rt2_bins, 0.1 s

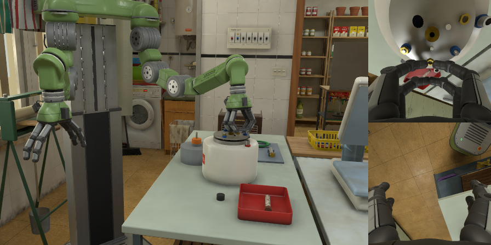R 511 -379 207, 0 -1 -100, -38 92 -1, 126, tips 19 -86 139, 18 86 140, -18 86 139, -18 -86 139. L 654 256 196, 18 -4 -98, 25 97 0, 7, tips 19 12 131, 18 -11 131, -18 -6 130, -18 6 130. Base. Camera 1479 -674 503, -76 61 -21, 62 78 1

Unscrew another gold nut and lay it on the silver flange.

0 128 128 128 128 128 128 0 128 128 128 128 128 128 128 128 128 128 128 128 128 129 124 128 128 128 255 128 129 129 128 126 130 128 126 129 128 130 129 128 128 128
